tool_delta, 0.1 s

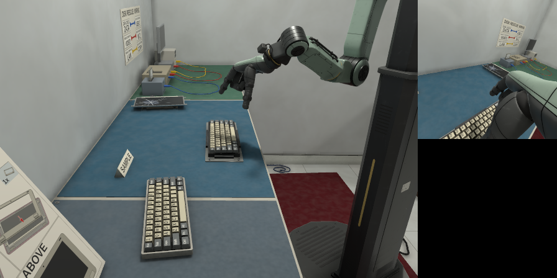R 83 323 1073, -39 91 -13, -53 -10 84, 83, tips 20 -14 147, 20 125 148, 8 52 90, -13 48 80. Base. Camera 505, 0 41 91, 100 0 0

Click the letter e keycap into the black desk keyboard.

R501500490499501494501t500500500i500500500m500500500r500500500 B500500500
